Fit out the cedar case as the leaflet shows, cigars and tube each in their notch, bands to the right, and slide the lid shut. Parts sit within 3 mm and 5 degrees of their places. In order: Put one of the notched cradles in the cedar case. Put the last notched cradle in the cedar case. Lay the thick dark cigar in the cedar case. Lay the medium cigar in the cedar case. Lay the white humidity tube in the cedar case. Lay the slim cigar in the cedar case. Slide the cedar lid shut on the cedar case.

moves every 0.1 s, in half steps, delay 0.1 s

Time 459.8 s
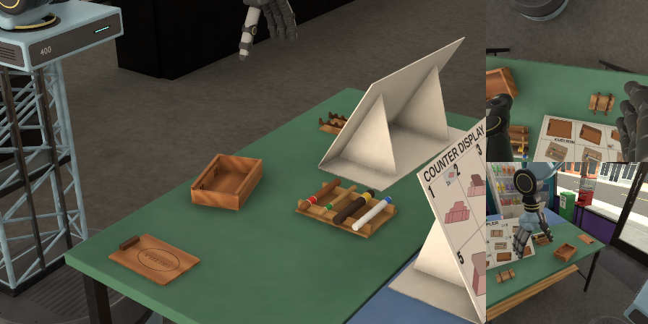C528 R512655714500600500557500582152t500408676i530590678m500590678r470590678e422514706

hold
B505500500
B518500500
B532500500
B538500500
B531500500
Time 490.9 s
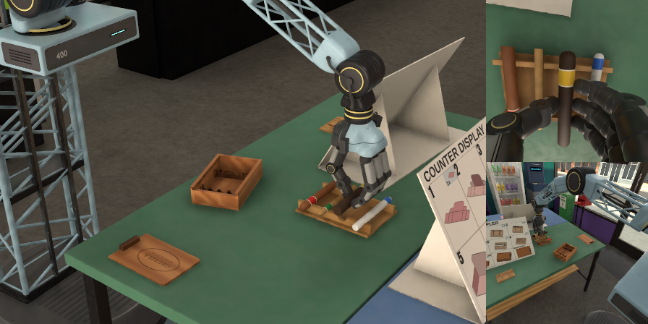C528 R558705608500600501581500441015t500478676i530516678m500517678r470517678e471583663

R452474502503442506500
R436488503503424510500
R427490504503412512500
R423490504501408512500
R423490504499406512500
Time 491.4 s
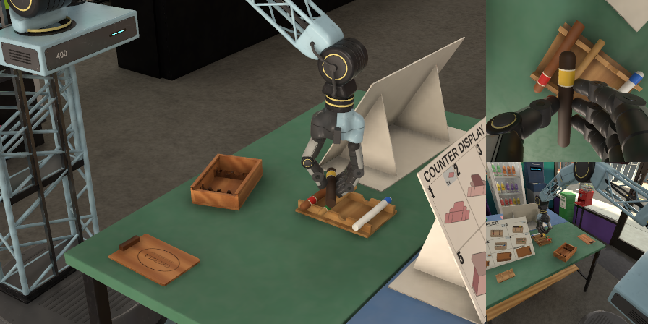C528 R542700609493600500600507505015t500478676i530516678m500517678r470517678e463569660

R423492508497406512500
R429492514495408512500
R428492518493408511500
R430492524491406511500
R431492528491406509500
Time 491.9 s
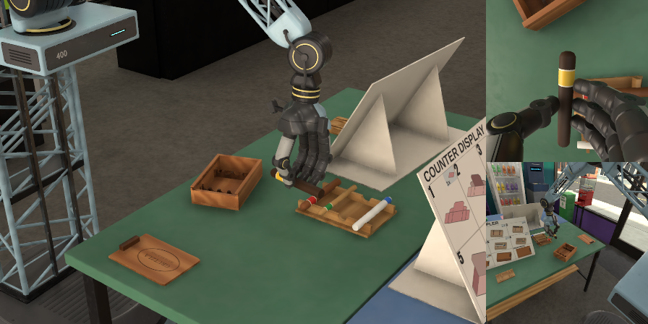C528 R525699612489599488568516572015t500478676i530516678m500517678r470517678e456556660

R433492534492408505500
R435492537490408503500
R436492543488408503500
R440492549488408501500
R442494549490410499500
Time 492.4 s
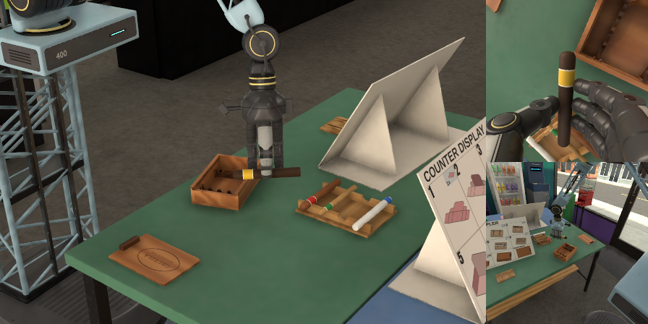C528 R508697621503596473491527596015t500478676i530516678m500517678r470517678e445538666

R450496540492428497500
R463498531494446498500
R474498528496456498500
R474498526496458498500
R474498522498462498500
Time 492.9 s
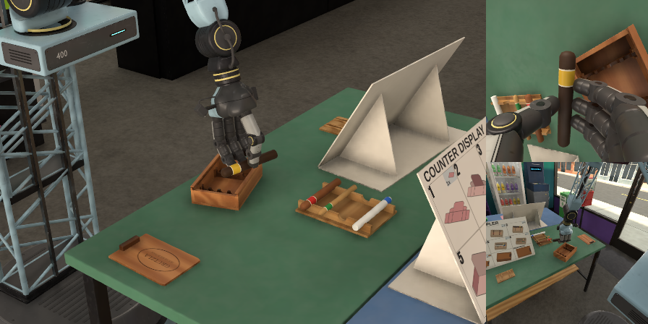C528 R498696630521594474442533574015t500478676i530516678m500517678r470517678e441527676

R478498522498468498500
R481500514498472498500e527500557
R483498517498472498500e521500542
R483498515498472498500e512500527
R481502516496470498500e514502525
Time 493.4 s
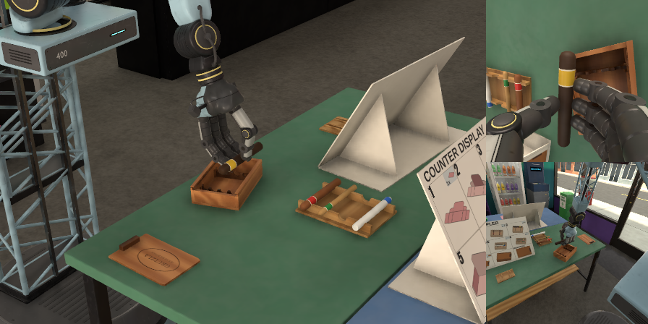C528 R493695635530593480424536554015t500478676i530516678m500517678r470517678e447526690

R478512520496464496500e520512520
R476520520498464496500e525520510
R485528513500476498500
R494528505500490500500
R500518502
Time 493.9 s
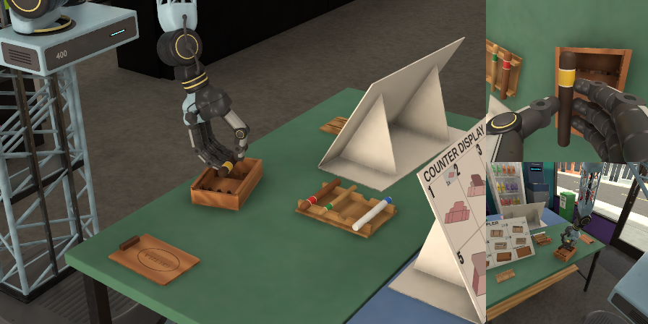C528 R488701640537592487413539532015t500478676i530516678m500517678r470517678e453531694

hold
hold
hold
R502510504500500498500
R503518508502498498500
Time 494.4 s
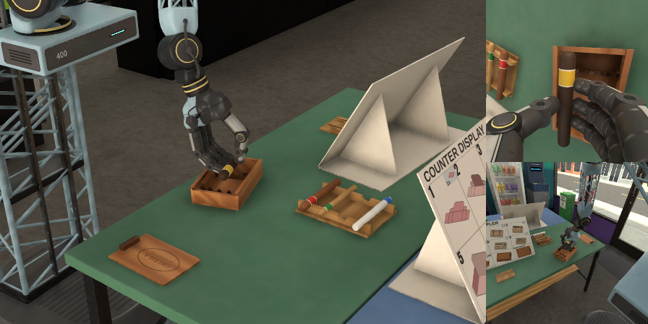C528 R489702640537592487414539532015t500478676i530516678m500517678r470517678e455532695

R503528506
R502530500
R500532500
R500526500
R500522500
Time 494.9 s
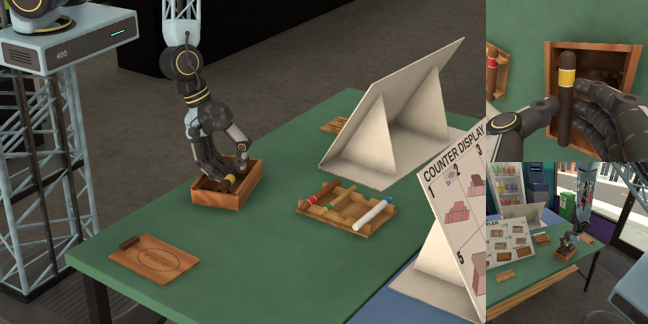C528 R489709641537592488413539531015t500478676i530516678m500517678r470517678e459538694

R500516500
R500510500
hold
hold
Rt500516494i500490496m500490496
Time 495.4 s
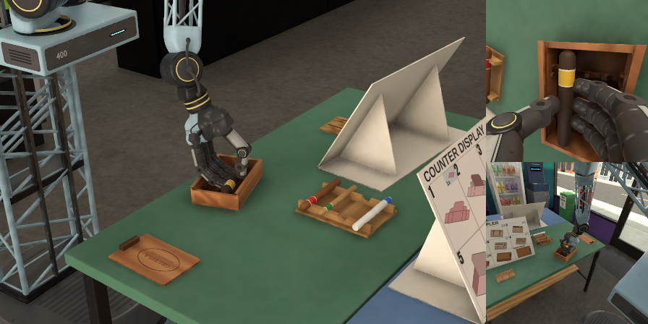C528 R489712641538592488413539531015t500478676i530516678m500517678r470517678e462541694

Rt500512496i500492497m500492497r500493498
R498500502t500504499i500497499m500497499r500498499
R496500502t500499500i500501500m500501500r500501500
R496500502
R498498500i500501500m500501500r500501500
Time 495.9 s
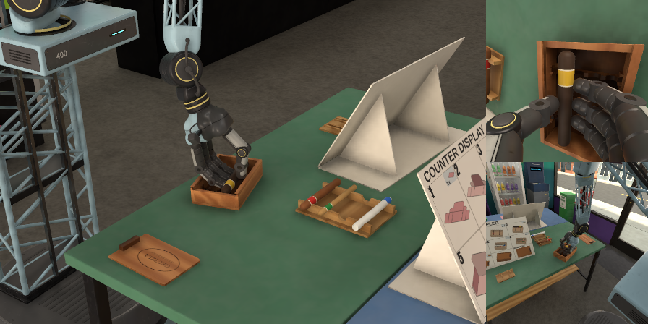C528 R489712641538592488413539531018t500476676i530517678m500518678r470518678e463541694

R500490500t500500499i500501500m500501500r500501500
R502480500t500499500i500502500m500502500r500502500
R506478499t500498500i500502500
R510482495t500499500i500502500m500502500r500502500
Ri500503500m500503500r500502500
